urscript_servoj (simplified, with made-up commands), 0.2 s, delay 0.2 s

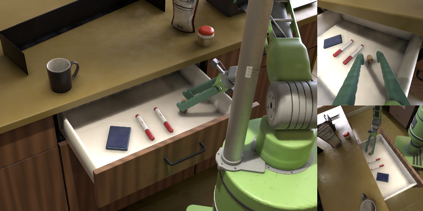R joints -12 69 104 107 43 8, 592 319 62, 14 70 -70, 98 -19 1, 56. Torso joints 107. Camera -936 221 1416, 73 10 -67, 16 -99 2
servoj([-0.2013, 1.2076, 1.8216, 1.8641, 0.7507, 0.1443])
rq_move(153)
set_torso([0.107])

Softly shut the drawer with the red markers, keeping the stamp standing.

servoj([-0.0819, 1.0735, 1.9370, 1.6801, 0.8170, 0.0328])
